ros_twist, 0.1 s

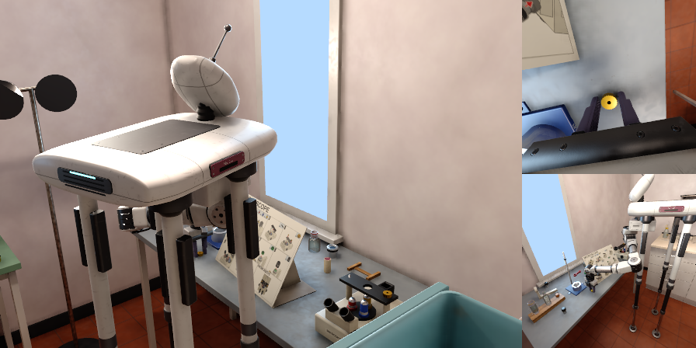R 507 368 15, 1 0 -100, -95 32 0, 32. Base. Camera -938 -944 1026, 78 53 -33, 56 -83 -3

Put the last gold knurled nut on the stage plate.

twist: {linear: {x: 0.000, y: 0.000, z: 0.000}, angular: {x: 0.00, y: 0.00, z: 0.00}}
gripper: {position: 0.020}
cmd_vel: {linear: {x: 0.000, y: 0.000}, angular: {z: 0.00}}
